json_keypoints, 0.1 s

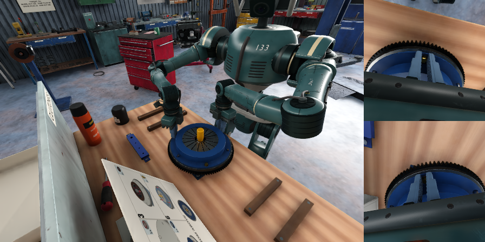R 436 -116 85, -1 0 -100, -92 -39 1, 10. L 261 13 86, 1 0 -100, 13 99 1, 13. Base. Camera 777 347 593, -52 -61 -60, -74 68 -5
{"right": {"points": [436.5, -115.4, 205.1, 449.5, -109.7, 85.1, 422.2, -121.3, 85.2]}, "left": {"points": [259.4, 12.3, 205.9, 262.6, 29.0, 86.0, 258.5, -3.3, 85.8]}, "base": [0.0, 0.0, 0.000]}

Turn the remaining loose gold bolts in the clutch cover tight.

{"right": {"points": [435.7, -116.1, 205.1, 444.7, -113.5, 85.1, 425.5, -118.8, 85.2]}, "left": {"points": [259.1, 12.4, 205.8, 263.6, 23.1, 86.0, 258.8, 3.7, 85.7]}}
